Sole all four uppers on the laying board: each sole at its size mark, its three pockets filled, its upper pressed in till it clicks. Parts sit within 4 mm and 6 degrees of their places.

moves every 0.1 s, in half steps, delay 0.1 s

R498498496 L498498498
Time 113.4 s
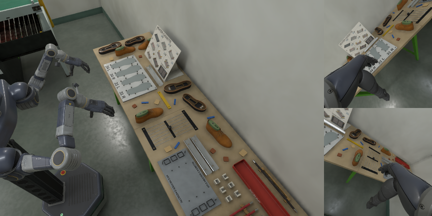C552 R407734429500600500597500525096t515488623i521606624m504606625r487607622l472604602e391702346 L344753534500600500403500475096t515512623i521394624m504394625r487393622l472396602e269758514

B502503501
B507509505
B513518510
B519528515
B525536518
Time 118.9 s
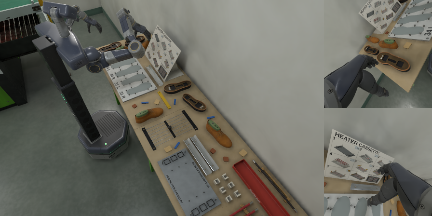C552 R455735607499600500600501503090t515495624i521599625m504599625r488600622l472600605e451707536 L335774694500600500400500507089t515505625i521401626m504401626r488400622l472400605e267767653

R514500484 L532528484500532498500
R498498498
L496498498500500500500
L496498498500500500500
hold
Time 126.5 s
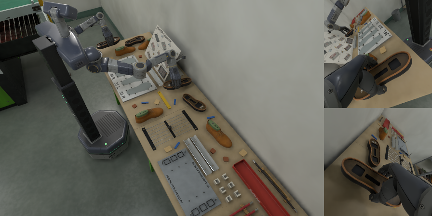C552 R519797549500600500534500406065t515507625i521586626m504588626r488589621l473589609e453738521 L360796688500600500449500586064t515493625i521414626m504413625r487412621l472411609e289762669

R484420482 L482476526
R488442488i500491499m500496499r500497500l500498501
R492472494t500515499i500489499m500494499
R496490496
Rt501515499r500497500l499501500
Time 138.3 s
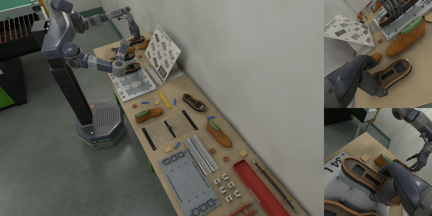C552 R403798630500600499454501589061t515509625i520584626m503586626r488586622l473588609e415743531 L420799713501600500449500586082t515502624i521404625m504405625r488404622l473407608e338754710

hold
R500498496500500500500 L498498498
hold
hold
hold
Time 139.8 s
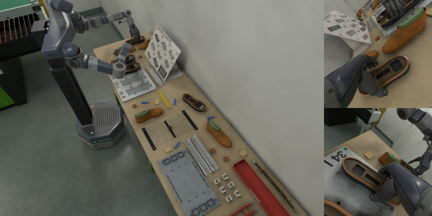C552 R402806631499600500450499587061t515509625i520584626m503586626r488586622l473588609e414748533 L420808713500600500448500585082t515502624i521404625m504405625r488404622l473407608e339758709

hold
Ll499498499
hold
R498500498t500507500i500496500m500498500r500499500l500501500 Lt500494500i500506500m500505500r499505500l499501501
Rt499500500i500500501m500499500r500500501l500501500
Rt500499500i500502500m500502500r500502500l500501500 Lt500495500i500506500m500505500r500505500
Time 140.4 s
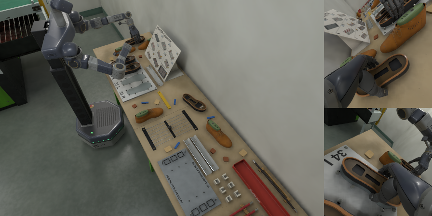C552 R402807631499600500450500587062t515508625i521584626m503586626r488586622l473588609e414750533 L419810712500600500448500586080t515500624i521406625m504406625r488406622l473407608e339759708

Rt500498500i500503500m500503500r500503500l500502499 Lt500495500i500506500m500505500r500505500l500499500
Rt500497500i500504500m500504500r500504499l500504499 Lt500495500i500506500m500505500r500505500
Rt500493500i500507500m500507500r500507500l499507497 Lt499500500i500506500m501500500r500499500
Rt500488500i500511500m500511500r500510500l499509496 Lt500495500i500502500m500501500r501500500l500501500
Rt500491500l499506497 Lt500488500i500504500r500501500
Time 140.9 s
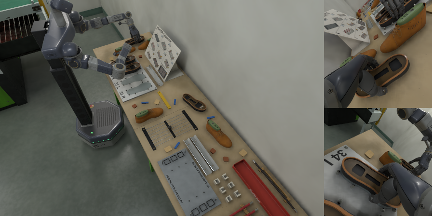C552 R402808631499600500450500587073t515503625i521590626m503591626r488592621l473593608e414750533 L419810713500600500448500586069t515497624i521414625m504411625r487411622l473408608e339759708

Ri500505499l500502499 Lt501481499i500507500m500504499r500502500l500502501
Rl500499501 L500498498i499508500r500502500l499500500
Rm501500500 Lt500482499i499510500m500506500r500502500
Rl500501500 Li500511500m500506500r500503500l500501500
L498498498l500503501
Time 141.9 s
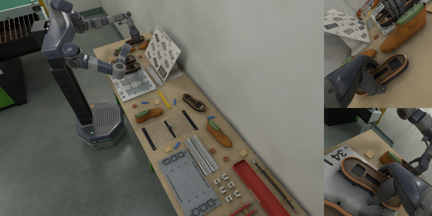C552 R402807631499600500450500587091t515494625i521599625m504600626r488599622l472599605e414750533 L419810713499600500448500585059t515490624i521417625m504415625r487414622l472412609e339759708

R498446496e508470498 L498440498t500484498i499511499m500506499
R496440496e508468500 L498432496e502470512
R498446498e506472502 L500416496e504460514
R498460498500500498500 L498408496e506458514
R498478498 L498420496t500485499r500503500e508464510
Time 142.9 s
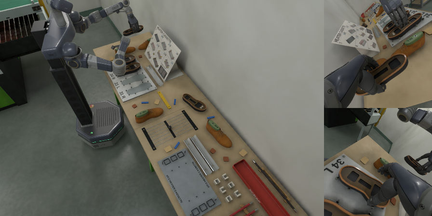C552 R402792631500600500450500587091t515494625i521599625m504600626r488599622l472599605e416740533 L420782713499600500448500586055t515487624i521419625m504417625r487416622l472411609e339747713

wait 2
B500497502
B500488506
B501476513
B502464520
B503454525
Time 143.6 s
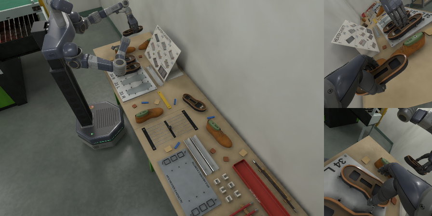C552 R402792629500600500448501586091t515494625i521599625m504600626r488599622l472599605e418740529 L418782711500600500446500584054t515487624i521419625m504417625r487416622l472411609e338746708

B503446529
B504440533
B504437535
B504436535
L498498498 B504439534
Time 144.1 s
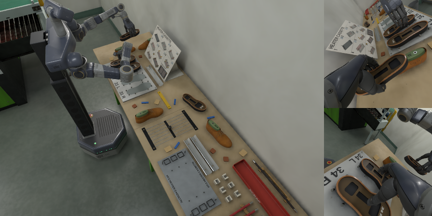C552 R406792609500600500439500579091t515494625i521599625m504600626r488599622l472599605e433740513 L412782692500600500437500578054t515487624i521419625m504417625r487416622l472411609e332746682

B504443532
B503450528
B502458523
B501469517
B501481511
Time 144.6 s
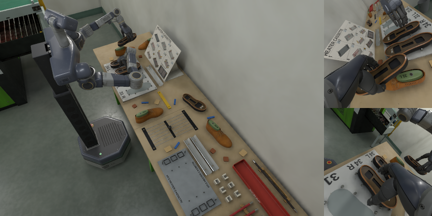C552 R412792591500600500430500572091t515494625i521599625m504600626r488599622l472599605e449740500 L408782674499600500429499570054t515487624i521419625m504417625r487416622l472411609e330747655

B500492505
Lt499487498i500510499m500504500r500503500 B498493504
B496484509
B493470517
B491458523
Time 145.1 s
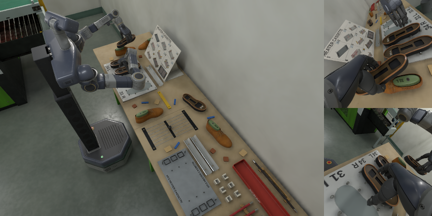C552 R412792588500600499428501570091t515494625i521599625m504600626r488599622l472599605e453740496 L406783671500600499426500568054t514488624i521420625m504417625r487417622l472411609e329747647

B489449528
B488443532
B487439534
B487438535
B487439535
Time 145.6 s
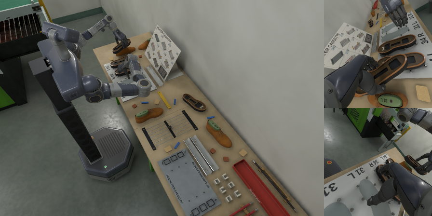C552 R413792566500600500421500561091t515494625i521599625m504600626r488599622l472599605e463740481 L398782649499600500420500559054t514488624i521420625m504417625r487417622l472411609e323747618

B488442533
B489446530
Lt501486499i500508499 B490454526
B492464521
B494475514
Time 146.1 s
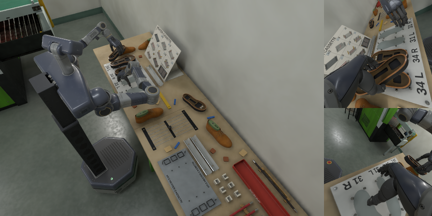C552 R416792545500600500414500551091t515494625i521599625m504600626r488599622l472599605e476740467 L392781625499600500413499549054t514488624i521420625m504417625r487417622l472411609e321747586

B497487507
hold
hold
hold
hold
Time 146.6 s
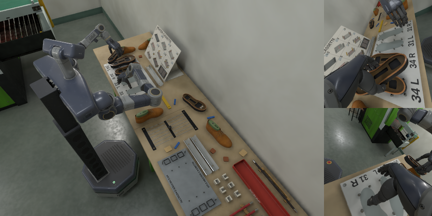C552 R417792541500600500413500549091t515494625i521599625m504600626r488599622l472599605e479740464 L390782620499600500412500547054t515488624i521420625m504417625r487417622l472411609e321747579

hold
hold
hold
hold
hold
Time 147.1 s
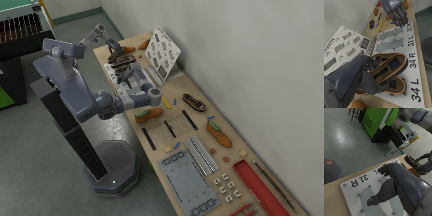C552 R417792541500600500413500549091t515494625i521599625m504600626r488599622l472599605e479740463 L390782620499600500412500547054t515488624i521420625m504417625r487417622l472411609e321747579

hold
R528500488500512500500t500501500i500498500m500501499r500497500l500498501 L518500476500508500500
R562502482500524500500t500506501i500496501m500499500 L536504452500518500500
R592504474500536500500t500502500i500497500m500497500e526500428 L556508430500526500500
R612504470500544500500t500502500i500498500m500499500r500499500e526494416 L568512418500532498500
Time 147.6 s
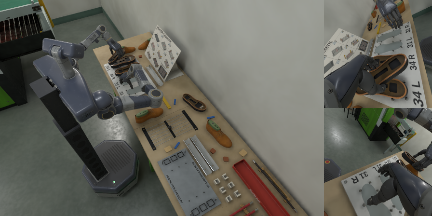C552 R423792540500600500417500557088t515496625i521597625m504600625r488597622l473597606e481741458 L394783616500600500415500553054t515488624i521420625m504418625r487417622l472411609e323748579

R620506468500548500500t500508501i500495501m500497500e522492410 L574514412500536498500
R620506470500548500500t500501500i500499500m500499500e514496416 L574516412500536500500
R618504470500548500500t500505500i500497500m500497500e508496424 L572516412500536500500
R618504468500548500500t500498500i500502500m500499500e504494430 L572518412500534498500
R620506468500548498500t500505500i500498500m500497500 L570524414500534498500
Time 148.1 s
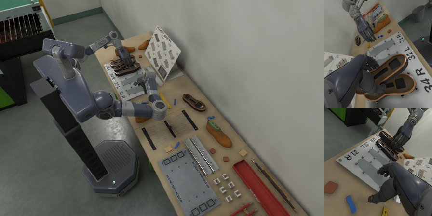C552 R455794532500600500450500586079t515501625i521593626m504596625r488596622l473597606e486739435 L414787593500600500436500577054t515488624i521420625m504418625r487417622l472411609e335752580

R620506470500548498500t500496499i500502500m499500500 L564528422498532498500e564508496
R620506470500548500500 L542536446498522498500e546510494
R620504470500548500500m500501500 L520538472500510500500e524514492
R616504470500548500500 L506524490e508510494
R616504472500548498500
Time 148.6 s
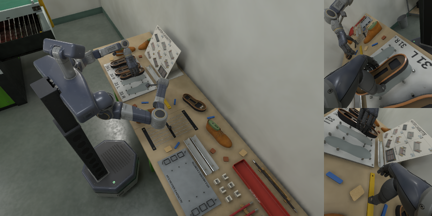C552 R489796524499600500494500600082t515499624i521595626m504595625r488596622l473597606e486738421 L428796576500600499456501590054t515488624i521420625m504418625r487417622l472411609e348755579

R618504472500548498500e500492494 Lt502486498
R620504470500548498500e502488502
R620504470500548498500 L498498498
R618506470500548500500
R614506472500548500500
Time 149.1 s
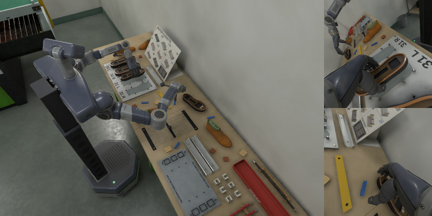C552 R522797516500600500539500592082t515498624i521595626m504595625r488596622l473597606e486736419 L428797576500600499456501590054t516487624i521419625m504418625r487417622l472411609e348756578

R608504474500546498500e506496538
R588502480500536498500e504494538
R562500484500526498500e502498530 Lt499486499
R530500492500514498500e500500518
hold
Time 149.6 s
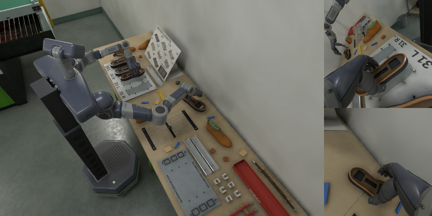C552 R549799510499600500570500572082t515498624i521595626m504595625r488596622l473597606e487735426 L428797576500600499456501590054t516487624i521419625m504418625r487417622l472411609e348756578

hold
hold
hold
hold
R496500500 L498498500
R494500502 L496498502
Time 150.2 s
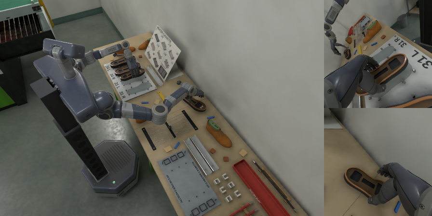C552 R550799510500600500571500570082t515498624i521595626m504595625r488596622l473597606e487735427 L428797576500600499456501590054t515487625i521420625m504417625r487417622l472411609e348756578

hold
hold
R498498498
hold
R498510498 L498506498500502498500
R496534500 L498522498
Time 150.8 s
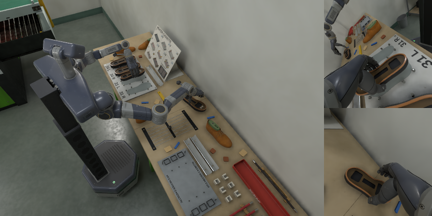C552 R549799510500600500571500570082t515498624i521595626m504595625r488596622l473597606e487735427 L428797576501600499456501590054t515487625i521420625m504418625r487417622l472411609e347756578

R496550500 L498532498
R498550500 L498532498502502498500
R498534500 L498530498
R498514498 L498528498
L498518498
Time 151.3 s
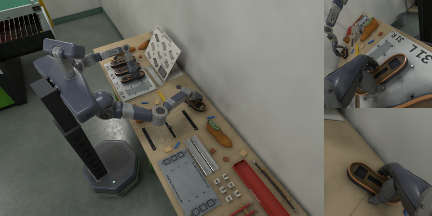C552 R549810510500600500571500571082t515498624i521595626m504595625r488596622l473597606e486742429 L428806576502600500458501591054t515487625i521420625m504418625r487417622l472411609e347759577

L498506498
L498500500
Rt500504500i500498500m500496500r500496500l500497501 Lt500489499i500506500m500502500
Rt500505500i500497500m500495500r500495500l500496502 Lt500496500i500502500m500501500r500501500
Rt500505500m500495500r500495500 Lt500501500i500499500m500499500r500499500l500499500
Rt500505500i500497500m500495500r500495500l500493502 Lt500502500i500498500m500498500r500497500l500498499
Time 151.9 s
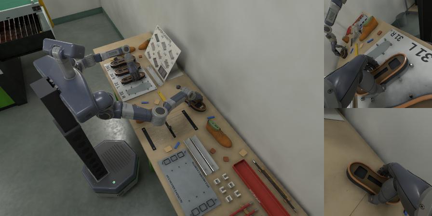C552 R549810510500600500571500570075t515502624i521593626m504592625r488593622l473594607e486742429 L428808576502600500458501591055t515489625i521419625m504417625r487417622l472411609e347761576

Rt500505500m500495500r500495500l500491502 L498500498t500503500i500497500m500496500r500496500l500497499
Rt499500500i500497500m500501500r500495500l500498501 Lt500503500i500496500m500495500r500495500l500496498
Rt499500500m500502500r500501500 Lt500511500i500488500m500489500r500489500l500490496
Ri500497500 Li500489500l500493497
Ll499495498
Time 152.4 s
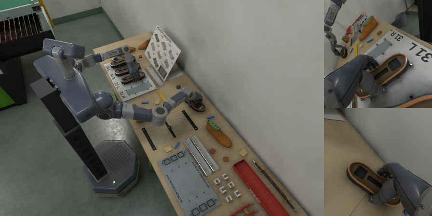C552 R549810510500600500571500570073t516502624i520589626m504591625r487589622l472590609e486742429 L428808576502600500458501591074t515497625i521409626m504408626r487407622l473404607e347761576

Ri501497500 Ll499500500
Ri501497500 Ll500502501
hold
Rt500504501i500501500m500499500r500499500
Rt500510501i499498500m500498500
Rt500517500i499495500m500496500r500498500
Rt500517500i500493500r500498500
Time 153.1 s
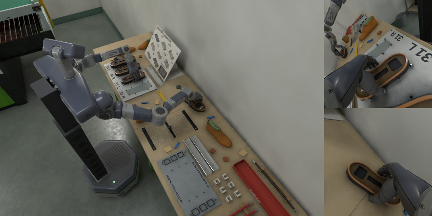C552 R549810510500600500571500570070t516504625i521587626m504590625r488590621l472590609e486742429 L428808576502600500458501591082t515502625i521405625m504404625r487404622l472403606e347761576

Rt500515499i500492499m500496499l500499500
Ri500491499m500496499r500497500l500498501
Rt499514499i500490500m500495500
Ri500491500m500496500r500497500l500497501
Rt499515499i500489500m500494500r500497500l501498501
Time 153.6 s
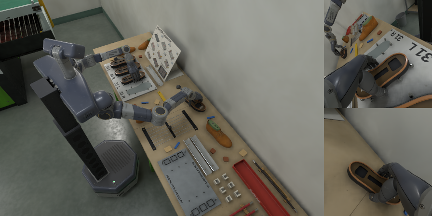C552 R549810510500600500571500570063t516508625i521585625m504587625r487588621l472589609e486742429 L428808576502600500458501591082t515502625i521405625m504404625r487404622l472403606e347761576

hold
hold
Rt500516498r500497500l500501500 L498480500e504484508
L498460500
L498454498500500502500
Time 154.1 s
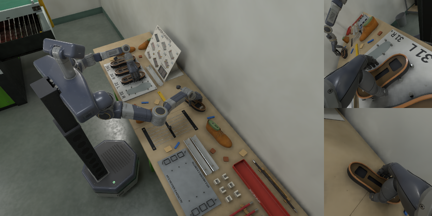C552 R549810510500600500571500570059t515510624i521583626m504585625r487586621l473588610e486742429 L428805576502600500458501591082t515502625i521405625m504404625r487404622l472403606e347759577

L498458498
L498474498500500502500
hold
Rt501512499i500491499m500496499r500497500l500501500
Rt501515499i500488499m500493499
hold
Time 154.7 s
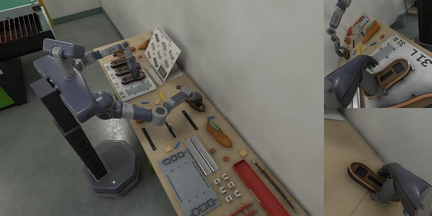C552 R549810510500600500571500570057t515512624i521582626m504585625r487585622l473589609e486742429 L428798576500600500458500591082t515502625i521405625m504404625r487404622l472403606e348756578

Lt500501500i499498500m500506499r500501500
Lt500504500i497495500m500527492r500518497l501508503
Lt500508499i496492499m501546470r501546481l503534501
Lt500508498i495492498m502541455r503551456l507555481
Lt500506499m501522461r503532451l506545455
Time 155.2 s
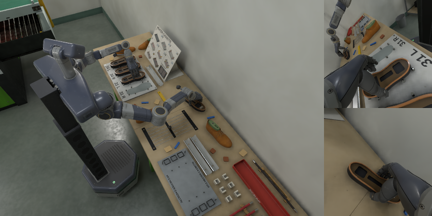C552 R549810510500600500571500570055t515512624i521580626m504582625r487584622l473589609e486742429 L428798576500600500458500591074t515506624i518399625m505435614r487428617l474417610e348756578

Lm501506484r502510470l503519455
Rt501516498i500491499m500496500r500498500 Lm501501493l500501474
Lr500500498l500499494
Lr500499496l500500498
Lr500500498
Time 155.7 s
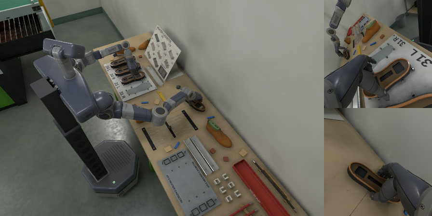C552 R549810510500600500571500570054t515512624i521580626m504582625r487583622l473589609e486742429 L428798576500600500458500591072t515512623i515394623m506456575r490460570l479461561e348756578

Lr500500498
R496494498 L496498502500498500500t500494502i500510502r500500499l500500499
R496474498e504486502 L482488518500488500500t500486501i500518498
R496454500500498500500e506470500 L464480540500476500500t500486501i500517496r500500499
R482442504500494500500e506466494 L442482568500460500500t500491499i500514487
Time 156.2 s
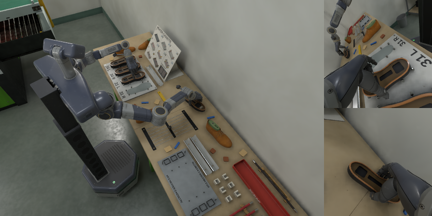C552 R549809510500600500571500570054t516513624i521580626m504582626r488583622l473589609e486741428 L427797578500600500454500589060t515505625i515405625m506456574r490460567l478461560e346756578

R462442512500488500500e502476486 L428490588500446500500t500493495i501510485
R430454526500476500500e500480482 L420496598500442498500t500490488i500503492
R400474536500466500500 L420498598500442500500t501489483i501502495
R384486540500462500500 L422498598500440500500t501492491e440498488
R384490542500460500500 L422498598500440500500t499500504i501506497m500500499r500500499l500500499e446494488
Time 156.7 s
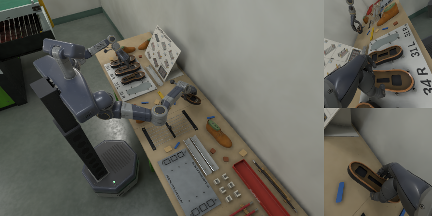C552 R535797515500600500558500582054t516513624i521580626m504582626r487583622l473589609e487734423 L408795601501600500419501558033t516487613i516421609m506456574r490460566l478461560e327757577

R382494542500460502500 L420500598500442500500t500501501i500501500m499500500r499500500l501500500e456494488
R382496542500460502500 L422500598502442500500t499500498i500501500m499500500r499500500e466496490
R382496542500460500500 L422502598502442500500t500495495i501503499m500500498r500500498l500500499e472494492
R384496540500460500500 L422504596500442500500t500500497i500499500m501500500r501500500l500500501e480492496
R384496540500460500500 L424508594500442500500t500499500i500502500m501500500r500500499l500500499e486490498
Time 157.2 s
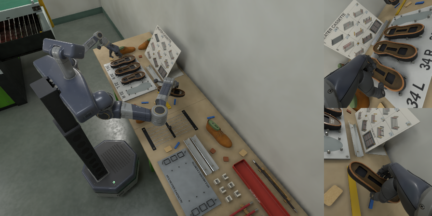C552 R503795527500600500523500597054t516513624i521580626m504582626r487583622l473589609e487734425 L387795629501600500400501506028t516484610i517425607m506456574r490460566l479461559e315756573

R384498542500460502500 L430514588502446502500t500501497i499497501m500500501r500500501l500500501e492490500
R384498540500460502500 L448524564502460502500m500500501
R386500540500460500500e498506554 L470532534502478502500t500500498
R384500540500460500500e494508566 L490522512502490500500
R386502540500462500500e490512568
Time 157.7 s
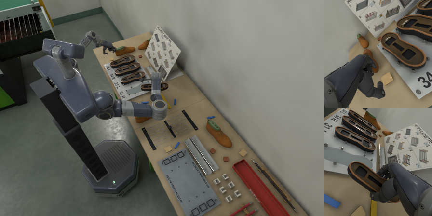C552 R472795539500600500485500599054t516513624i521580626m504582626r487583622l473589609e487736436 L371801649501600499407500465029t516484607i516423607m506456574r490460566l478461560e313755573

R386506538502462502500e486514570 L500498496
R394512534502464502500e482516570
R424524524500474500500
R456530514500486500500
R482520504500494500500
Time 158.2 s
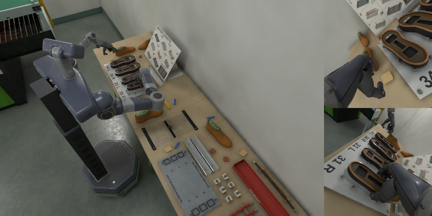C552 R443799549500600499454501589054t516513624i521580626m504582626r487583622l473589609e483739454 L370802649501600500407501463029t516484607i516423607m506456574r490460566l478461560e312756572

R496506498
hold
hold
hold
L500498498
R502498496
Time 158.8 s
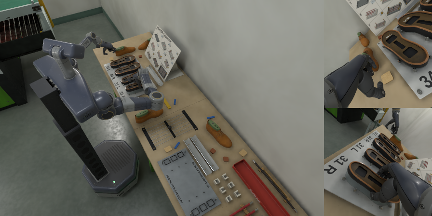C552 R441802550500600499451501587054t516513624i521580626m504582626r487583622l473589609e482741456 L370802649501600500407501463029t516484607i516423607m506456574r490460566l478461560e312755572

hold
R502496496
hold
hold
hold
L500518496
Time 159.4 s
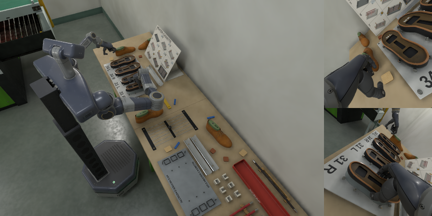C552 R442802550500600499451501587054t516513624i521580626m504582626r487583622l473589609e482741456 L371802649501600500407501463029t516484607i516423607m506456574r490460566l478461560e313755573

L500538496500500498500
L500552494
L500554494502500498500
L500546496
L500534498502500498500
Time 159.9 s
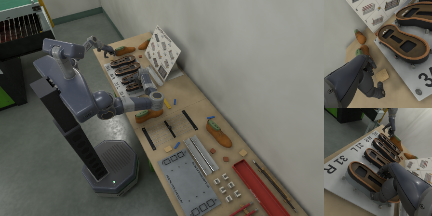C552 R442802550500600499451501587054t516513624i521580626m504582626r487583622l473589609e482741456 L371813649502600500407502463029t516484607i516423607m506456574r490460566l478461560e315761571

L500516496
L500504496
Lt501494499i500505500
Lt501494500
Li500505500
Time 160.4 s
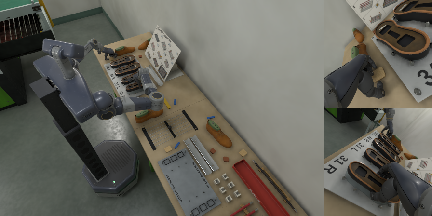C552 R442801550500600499451501587054t516513624i521580626m504582626r487583622l473589609e482741456 L371817649502600501407503463027t515482607i516424608m506456574r490460566l478461560e316763570

Lt501497500i501505500
Li501505500
Lt500501500i500501500
Li500501499m500500499r500500499l501500499
Lm500500497r500500497l501500497
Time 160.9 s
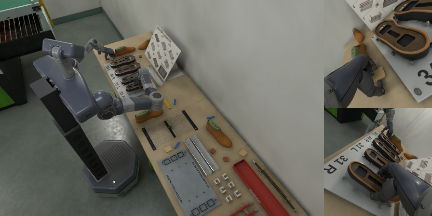C552 R442802550500600499451501587054t516513624i521580626m504582626r487583622l473589609e482741456 L371817649502600501407503463020t516479606i517431608m506456574r490460566l478461560e316763570

Lt500498500i500503500
Lt501498500m500500497r500500497l500500498
Li500502500m500500497r500499498l500499498
Lm500500497
Lr500499499
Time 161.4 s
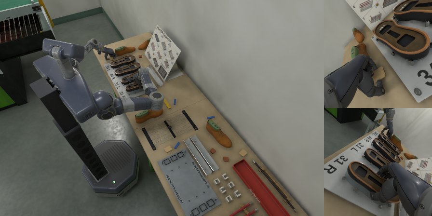C552 R442802550500600499451501587054t516513624i521580626m504582626r487583622l473589609e482741456 L371817649502600501407503463020t516478606i517431608m506456570r490460562l479461556e316763570

R500506498502500500500t500514499m500496499r500497499 Li500503499r500499499
R500518498506498498500
R500526498506498496500
R500526496
R500518498
